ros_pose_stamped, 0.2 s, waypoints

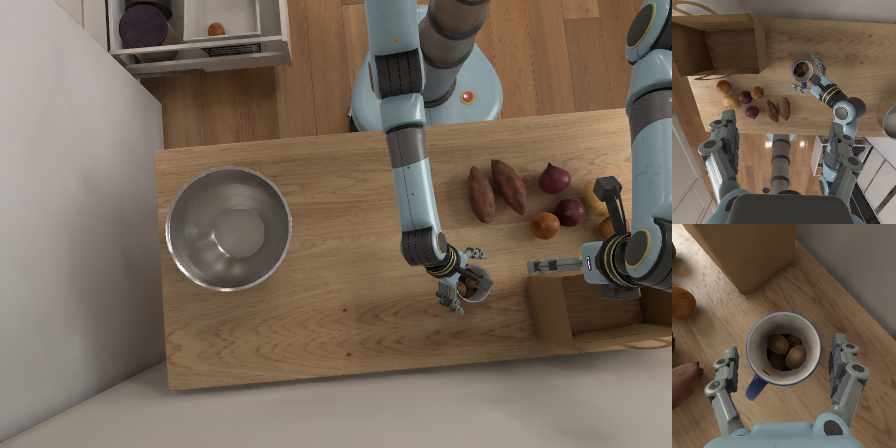R 656 -71 68, 35 52 -78, 82 -57 0, 104. L 628 0 418, 0 0 -100, 0 -100 0, 104. Camera 613 -349 1206, -9 1 -100, 9 100 0
right_pose: {position: {x: 0.6564, y: -0.0714, z: 0.0676}, orientation: {x: -0.835, y: -0.438, z: -0.294, w: 0.156}}
right_gripper: {position: 0.1040}
left_pose: {position: {x: 0.6279, y: 0.0001, z: 0.4182}, orientation: {x: 1.000, y: 0.000, z: 0.001, w: 0.000}}
left_gripper: {position: 0.1040}

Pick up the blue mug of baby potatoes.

right_pose: {position: {x: 0.6620, y: -0.0637, z: 0.0554}, orientation: {x: -0.836, y: -0.437, z: -0.295, w: 0.154}}
left_pose: {position: {x: 0.6277, y: 0.0002, z: 0.4182}, orientation: {x: 1.000, y: 0.000, z: 0.001, w: 0.000}}
